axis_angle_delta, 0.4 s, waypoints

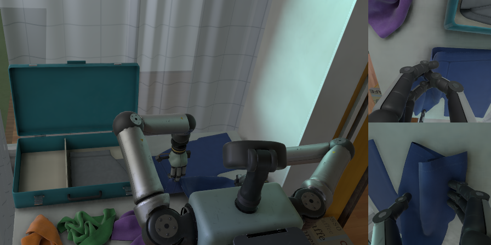R 482 -259 38, 42 -1 -91, -91 -1 -42, 75, tips 0 -48 145, 23 45 147, 0 45 146, -23 45 147. L 530 48 145, 0 -1 -100, 100 1 0, 0, tips 0 -2 140, 23 8 140, 0 -16 149, -23 8 141. Base. Camera -599 484 1320, 75 -29 -59, -27 -95 13

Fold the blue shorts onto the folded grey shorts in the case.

right position: -0.7 -0.2 0.0; rotation: 0.36 0.91 -0.20 0.1; gripper: 7.5; thumb: 0.0 -0.1 0.0; index: 0.0 0.0 0.0; middle: 0.0 0.0 0.1; ring: 0.0 0.1 0.0
left position: -0.8 0.0 -0.8; thumb: 0.0 -1.6 -1.0; index: 0.0 -0.1 0.0; middle: 0.0 2.5 -1.1; ring: 0.0 0.0 0.0
base: 0.0 0.0 0.0
